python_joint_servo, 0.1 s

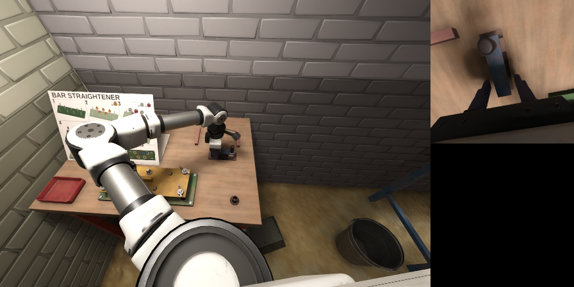R joints -45 95 103 110 90 77 36, 698 -73 32, 0 0 -100, -98 19 0, 51. Torso joints 637. Base. Camera 247 -10 625, 64 -9 -76, -13 -99 0
arm.servo_j([-0.783, 1.654, 1.792, 1.928, 1.568, 1.340, 0.628])
arm.gripper.move(0.051)
torso.move(0.637)
base.move(0.000, 0.000, 0.000)

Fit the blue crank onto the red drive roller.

arm.servo_j([-0.783, 1.651, 1.795, 1.929, 1.572, 1.337, 0.627])
